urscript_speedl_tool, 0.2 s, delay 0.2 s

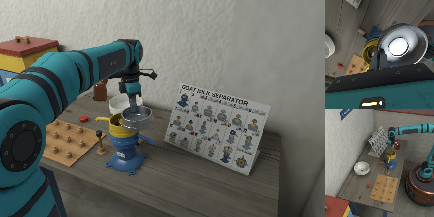R -116 457 792, 0 100 0, 34 0 -94, 4. Camera 724, 0 50 87, 100 0 0

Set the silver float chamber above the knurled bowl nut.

speedl(in_tool([-0.049, -0.086, 0.041, 0.00, 0.00, 0.00]), a=5)
rq_move(254)
